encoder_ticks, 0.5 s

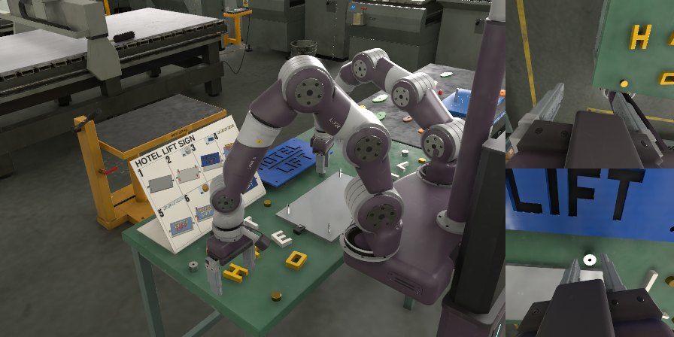R joints 12 51 12 81 0 36 -27, 519 -287 41, 0 0 -100, 26 -97 0, 41. L joints 48 14 18 119 0 29 -48, 270 418 152, 0 0 -100, -1 -100 0, 94. Torso joints 722. Base. Camera -315 935 871, 61 -62 -49, -73 -68 -4
2186,2630,2188,2966,2048,2455,1738,41,2591,2203,2254,3407,2049,2378,1499,94,722,0,0,2048

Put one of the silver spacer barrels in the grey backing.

2185,2659,2198,2951,2048,2428,1739,41,2591,2203,2254,3408,2049,2378,1499,94,722,0,0,2048
